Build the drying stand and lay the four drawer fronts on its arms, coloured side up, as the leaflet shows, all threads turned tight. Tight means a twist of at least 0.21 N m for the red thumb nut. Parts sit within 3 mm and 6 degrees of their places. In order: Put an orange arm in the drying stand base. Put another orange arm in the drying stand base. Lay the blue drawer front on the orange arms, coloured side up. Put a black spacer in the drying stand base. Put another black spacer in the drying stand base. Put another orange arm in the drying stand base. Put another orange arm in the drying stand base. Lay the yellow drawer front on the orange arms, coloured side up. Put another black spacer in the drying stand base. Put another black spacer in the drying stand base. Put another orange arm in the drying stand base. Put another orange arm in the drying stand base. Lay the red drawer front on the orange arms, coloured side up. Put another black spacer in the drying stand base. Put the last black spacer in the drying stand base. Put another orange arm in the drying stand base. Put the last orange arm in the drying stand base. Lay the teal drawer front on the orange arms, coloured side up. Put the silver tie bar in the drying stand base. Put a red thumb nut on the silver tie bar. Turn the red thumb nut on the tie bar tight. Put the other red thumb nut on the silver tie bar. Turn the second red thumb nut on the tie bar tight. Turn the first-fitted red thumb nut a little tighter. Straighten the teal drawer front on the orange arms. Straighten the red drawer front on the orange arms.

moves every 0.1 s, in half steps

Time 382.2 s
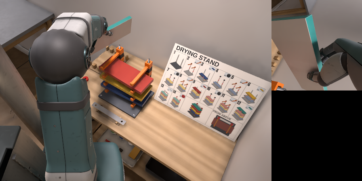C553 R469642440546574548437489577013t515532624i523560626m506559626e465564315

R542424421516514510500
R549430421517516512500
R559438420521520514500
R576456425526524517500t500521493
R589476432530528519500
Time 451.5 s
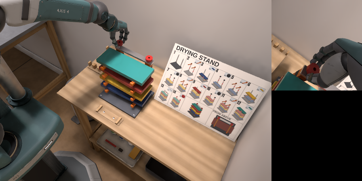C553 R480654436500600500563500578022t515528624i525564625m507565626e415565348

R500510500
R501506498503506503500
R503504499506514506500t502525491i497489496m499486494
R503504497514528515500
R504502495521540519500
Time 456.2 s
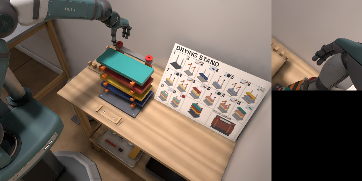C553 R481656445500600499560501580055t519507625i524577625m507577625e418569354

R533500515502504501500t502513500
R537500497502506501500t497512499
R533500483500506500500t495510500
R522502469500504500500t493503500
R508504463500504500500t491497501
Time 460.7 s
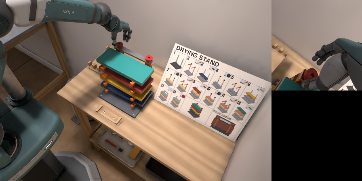C553 R481656440500600500561500579051t517511625i524577625m507577625e417567351

R495498534t501507499
R507500536500498500500t501508499
R522500528t500510499
R532500517501502498500t498513499
R537498501500506500500t495516499
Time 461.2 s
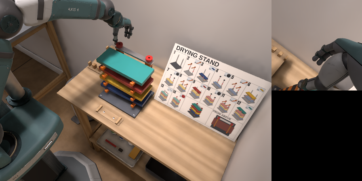C553 R483656446499600499561501579055t524507624i524577625m507577625e420571356

R538500487500506500500t493518499
R529500476501506498500t490519499
R519500466501504498500t484518499
R505500466t478515500
R489502469t472511500
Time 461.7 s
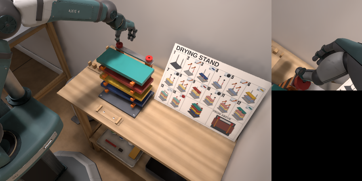C553 R487656441499600500565500576037t543525621i524577625m507577625e420570354

R478502478500496500500t466505501
R472502489498492499500t463499501
R472502489t461492502
R476502482499494497500t463485502
R481502479494476486500t464479502
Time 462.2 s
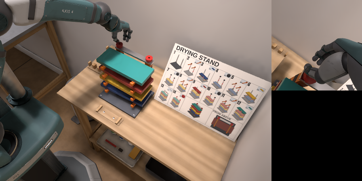C553 R481656440501600501562499578021t532541618i524577625m507577625e417567351

R483502480488452467500t463472502
R483502480483438455500t461465502
R486504479480436450500t459460501
R495508484481438448500t459465497
R488508498481442448500t498494500
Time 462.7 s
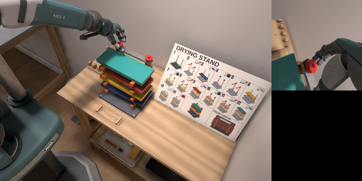C553 R481656435542591497514497599060t491502620i524577625m507577625e413564347

R482504503486460464500t518510504
R489500501495482484500t521514504
Rt514510502
hold
R498498499i500496500m500496500
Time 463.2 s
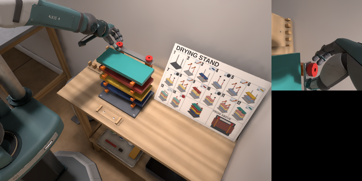C553 R479656436553585500501500600046t514516625i524577625m507577625e411563347

R501498498t501511500i500488500m500488500
R503500497t501512500i500488500m500488500
Rt500512500i500489500m500493500
Rt500505500i499500500m500500499
Rt500504499i499496499m500496499
Rt501515495i499490497m499490497
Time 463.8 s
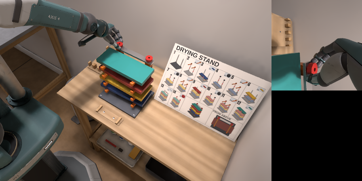C553 R479656436553585500501500600027t515526625i524568626m507568626e411563347

Rt503525490i498484495m499485494
R501500498499502502500t503528489i498483494m499484493
R501498498500512513500t503529489i498483494m499484493
R503498499502526528500t503530488i497482494m499484493
R505496497503536537500t503530489
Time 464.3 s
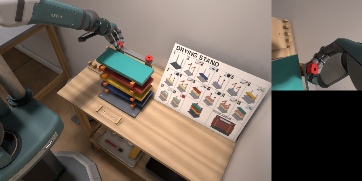C553 R479656436544590496509500600022t514528624i524566625m505565625e412563347

R505496497507542538500t504528489i497483495m500486494
R505496497511546537500t505527490m500486495
R506496496513550538500
R506496495516552536500t506525491i498484495m500488495
R504498495518554535500t506523492i498485495m500488496
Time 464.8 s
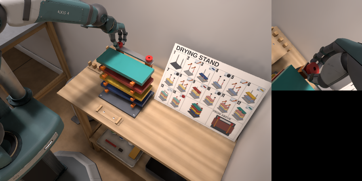C553 R480656436507600496552500585021t513529624i525566626m506564624e415565349

R504498495523556533500m500489496
R502498494526556529500t506521493
R500498494529554528500i497486496m500490497
R500500494532552525500t507521494
R498500493533548521500t507520494
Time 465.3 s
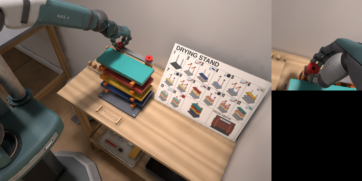C553 R480656436487597522585500552021t513529624i524566626m506564624e415564347

R498502493536546520500
R496502492536542518500t507520494i498487496m500491498
R495502494536536513500t507519494m500492498
R497502497526524510500
R496502499t508519495
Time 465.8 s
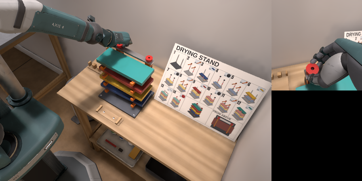C553 R480656435487586550596500526021t512528624i524566626m506564624e413562344

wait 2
Rt506512497i498492498m500495499
Rt501502500i500499500m500499500
R495502503502502501500t500498500i500502500m500502500
Rt500496500i500503500m500504500
R497502501t501492499i500508499m500508500
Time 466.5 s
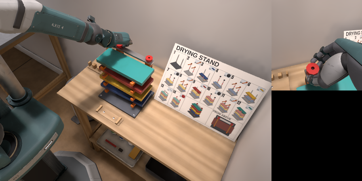C553 R479656435487585551597500525028t512525624i525569626m506567624e413562344

Rt502491500i499510499m500512501
Rt502494500i499506499m500512501
Ri499501500m500511502
R499502504494490494500t501500500i500499500m500507501
R498498506479468474500t501500500m500498500
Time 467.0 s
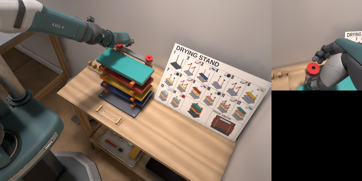C553 R479657436487587548595498530045t514518624i524576625m506581625e413562344

R496496507465446457500m500495500
R494498506459436451500m500495500
R493498508460436449500
R493498508460434449500
R491500508460434449500
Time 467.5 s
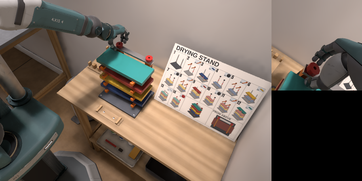C553 R479657436509598516564482575043t515518624i524576625m506576625e412563345

R490502505460434447500
R490502505460434447500
R489502503460434447500
R491502501467444454500
R496502501483468474500
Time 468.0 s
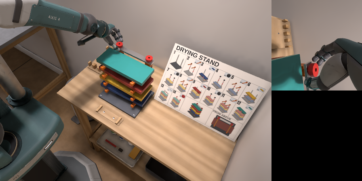C553 R478657436551586500503498600043t515518624i524576625m506576625e411563347

hold
hold
hold
R498500499500500500500t500509500i500490500m500491500
Rt500511500i500488500m500488500
Rt500511500i500489500m500488500
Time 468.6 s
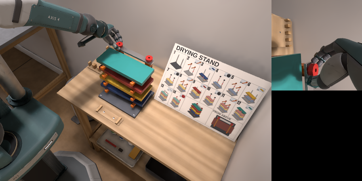C553 R478657436553585500501499600033t515523624i524571626m506571625e411563347

Rt500499501i500501500m500495500
Rt501507498i499496499m500496498
Rt502520494i499491497m499491495
Rt503530488i498485495m499485492
Ri498485495m499485493
R503500499498504506500t503530488i498483494m499484493
R507498498498516520500
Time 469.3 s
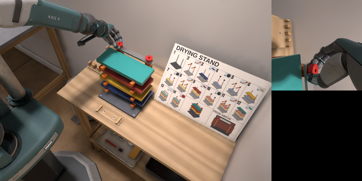C553 R478657436550587499504499600023t515528624i523566625m505565625e411563347

R509496499500530532500
R511496499505538537500t502525491i498485495m500486494
R511496497507544538500t503527490i498485495m500485494
R511496497511548537500t503526491i498486496
R510498495514550536500t503525491i498487496m500486495
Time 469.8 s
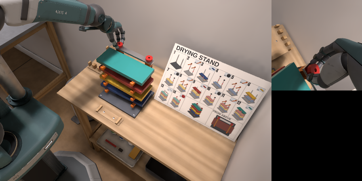C553 R479656437521598492535500594021t514528624i524563625m506565625e414565349

R511498493518554535500t503524492i498490497
R509500492521556534500
R507500492524556531500t503523493i498491497m500487496
R506500489527554528500t503522493
R504502489529552526500m499487496
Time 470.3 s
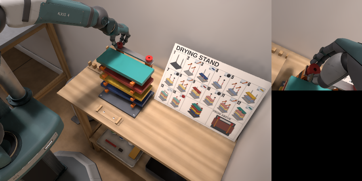C553 R479656437491599512577499564022t512528624i524563625m507567625e415565348

R504504489530550524500
R502504488533548521500t506521493
R502504488536544518500
R500504487537540516500
R500504487531532514500t507523493i498490497
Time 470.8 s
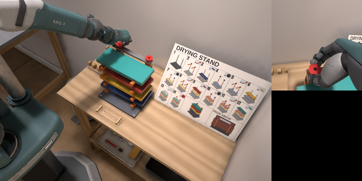C553 R479656436486588546595499530022t511529623i524564625m507568626e413563345

R501504490518518508500t509522493m499483494
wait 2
Rt507518495i498490497m498485495
Rt503508498i499496499m499494498
Rt500499500i500501500m500501500
Rt500497500i500503500m500503500
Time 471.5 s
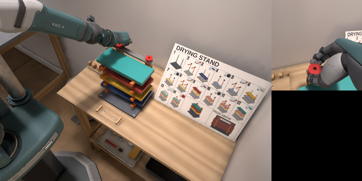C553 R479656436486585551597500526023t512528623i525565626m508569626e413562344

Rt500496500i500505500m500504500
Rt501490500i500511499m500508499
Rt502492501i499510499m499508500
Rt503495501i499506500m499505500
Ri499500500m499499500
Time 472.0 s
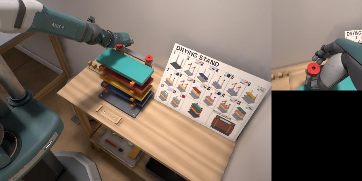C553 R479657436486585551597500525045t514518624i524577625m507579626e413562344

R499498502486480485500m499497500
R499498504469456465500
R496498505461440452500
R494498505459436449500
R494496506459436449500
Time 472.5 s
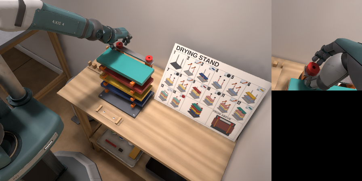C553 R479657435500597525578485561043t515518625i524576625m506576625e413563345

R492498506460434449500
R492502504460434449500
R493502502460434447500
R491502501460434447500
R491502501462436448500
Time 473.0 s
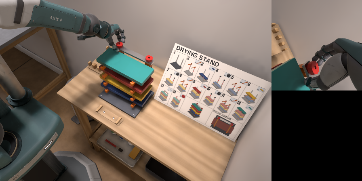C553 R479657435534594502529488595043t515518625i524576625m506576625e411563346

R494502500474456464500
R498500499488480484500
R498500499
hold
hold
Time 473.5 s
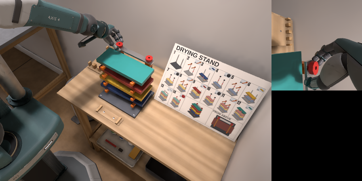C553 R479657435553585499501500600043t515518625i524576625m506576625e411563346

hold
Rt500510500i500490500m500490500
Rt500512500i500488500m500488500
Rt500511500i500501500m500489500
Rt501503499i499497499m500499499
Rt502513495i499492497m500494496
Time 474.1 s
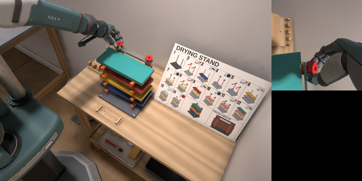C553 R479657435553585500502500600026t515528624i524571625m506569626e411563346

Rt503523491i498485496m499488494
R501500498500506506500t503525490i498484496m499486494
R503498503500518521500t503527490i498483496m500484494
R505496504502530532500i499482495
R507496504505538537500t505528489i499484496
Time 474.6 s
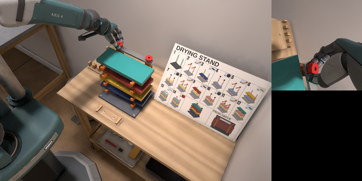C553 R479657436538592494516500599023t513529624i524567625m507567625e412563348

R508496501509542538500
R509496499511548537500
R509498497514550536500t507528489i497489496m498486495
R510498495518554535500t509527490i497490497m498487496
R508498494521554532500t510526490i498491497
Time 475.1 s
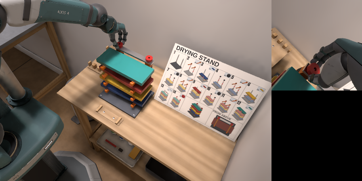C553 R479656436507600496552500585022t511528624i524565625m506567624e415565349

R508500494524556531500
R507500492527556528500
R507500492529554526500t512524491
R505500491533550523500
R505500491534546519500
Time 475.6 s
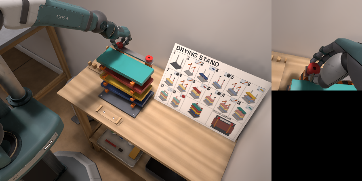C553 R479656436486596526587500549022t511530623i526566625m506567625e414564347

R502502492536544518500i496489496
R501504492537540516500
R500504494532532512500t513524491i497488496m499489496
hold
R501504498505506504500t515525491i498487496m499488496
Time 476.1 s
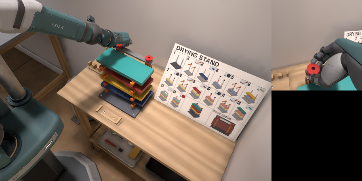C553 R479656435487585551597500526021t509530623i524566625m506566625e413562344

hold
Rt516525490
Rt510516496i499492498m500492498
Rt502503500i500499500m500499500
Rt500498500i500502500m500502500
Rt500496500i499504500m500504500
Rt502491500i499508499m500508500
Rt505489501i500508500m500511501
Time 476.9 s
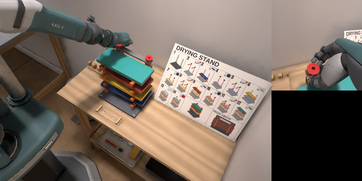C553 R479656435487585551597500525027t508527623i524570626m506568624e413562344

Rt505493501i500504500m500511501
Rt504497501m499509501
R499500502494490494500m500500501
R499498504478470476500m500496500
R498498508465450464500t501500500
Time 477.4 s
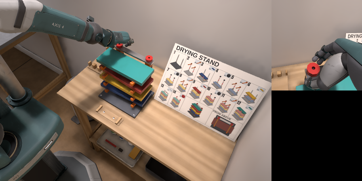C553 R479657435488589545594496533044t514518624i524576625m506578625e413562344

R498498508461442458500
R496498507461440458500
R494498506461438456500
R493500508461438456500
R492502506461438458500
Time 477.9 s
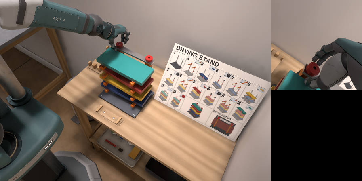C553 R479657436511599510559486580043t515518624i524576625m506576625e413563346

R492502504461438458500
R491502503463436457500
R492502504470444463500
R496500501481468479500
hold
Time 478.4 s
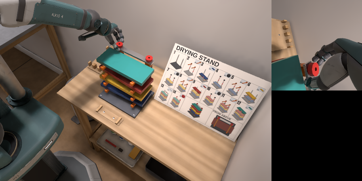C553 R479657436541591495513500599043t515518624i524576625m506576625e412564348

R500500500
hold
Rt500509500i500491500m500491500
Rt500512500i500488500m500488500
Rt500511500i500489500m500488500
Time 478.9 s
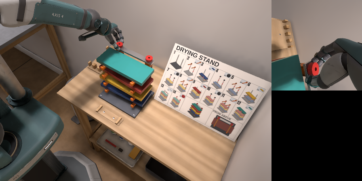C553 R479657436541591495512500599029t515525624i524569626m506568625e412564348

Rt501502499i500499499m500500499
Rt501503498i499499498
Rt501511497i499492498m500495498
R500498500501504504500m500493499
R500496500505518516500t501511498i500491499m500493499
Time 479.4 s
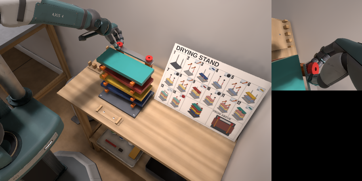C553 R479657436540591494513500599025t515527624i524568626m506566625e412564348

R503494499508532528500t501512497i499491498m500493498
R504494499509540532500t502514497
R504494499512544533500t503514497i499491498m499493498
R505494497515546532500t505516496m499492497
R505496497517548531500
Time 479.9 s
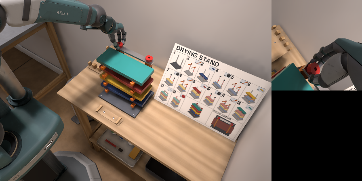C553 R479657436512599494546500589022t510528624i525565626m506566625e414565349

R506496495520550529500t509517495i498491497m500492497
R506496495523550528500t511518495i498491497m500491497
R504496493523548526500t513519495i498491497
R504496493526548523500t514520494i498490497m499490496
R502498492529548522500t515521494m499489496
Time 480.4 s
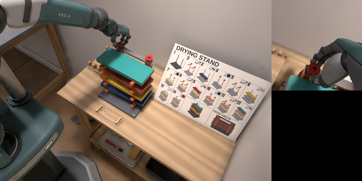C553 R479657436490599513578500562021t507529623i525564625m507566625e415565348

R501498492531544520500t516522493i497489497m499488496
R501500492532542519500t518523493i497489496m499486495
R501500492527534513500t520522493i497488496m499485494
R502500494517520507500t520521493m499486495
hold
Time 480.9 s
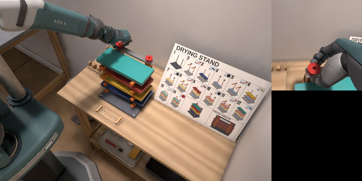C553 R479657436486591539593499537021t506531623i524565626m508569626e413563345

R503498499501504503500
hold
hold
Rt512512498i498492498m498491497
Rt502502500i500499500m500498500
Rt500498500i500502500m500502500
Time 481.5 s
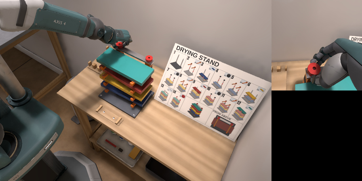C553 R479657436485591539593500536023t505530623i525566626m508569626e413563345

Rt501496500i500504500m500504500
Rt503492500i500508499m500508499
Rt508488501i499510499
Rt508491501i499506499m499503499
Rt506496501i500502500m499500500
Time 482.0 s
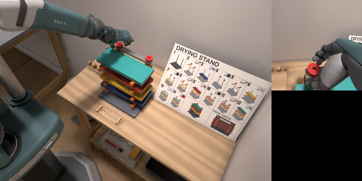C553 R479657436485591540594500535044t512518624i524576625m507576625e413563345

R500500500496492494500i500499500
R497498503483472480500
R496498505472454468500t501501500
R496498505468446462500
R494498504469444461500
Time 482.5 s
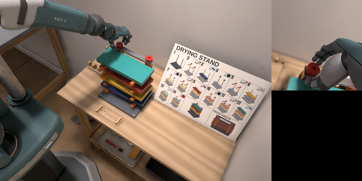C553 R480657436497598518576490564042t514518624i524575625m507576625e414563346

R494498504469444461500
R494500504469442461500
R494500504469442461500
R492500504469442461500
R491500501470444461500
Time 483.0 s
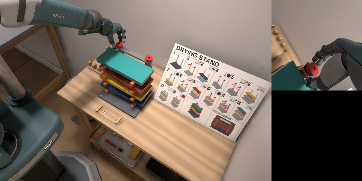C553 R479656436529596497530494595042t515518624i524575625m507576625e413564347

R494502500475452467500
R496502501485472481500
hold
hold
hold
Rt501509500i500491500m500490500
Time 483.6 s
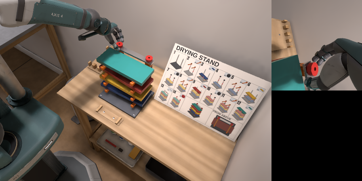C553 R479656436541591495513500599042t515518624i524575625m507576625e412563348

Rt501511500i500488500m500488500
Rt500511500i500489500m500488500
Rt500503500i500499500m500498500
R501500498t501507498i499495498m499496498
Rt502519493i498490496m499490495
Rt503529489i498484495m499485493
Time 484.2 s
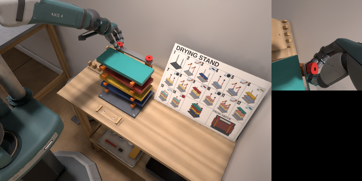C553 R479657436541591495513500599024t515527624i524567625m506566625e412564348

Rt503529489i498484495
R501498498501504504500t503529489i498483495m499485494
R502496501503518516500
R504496499506530527500i497483495
R506496500509540532500
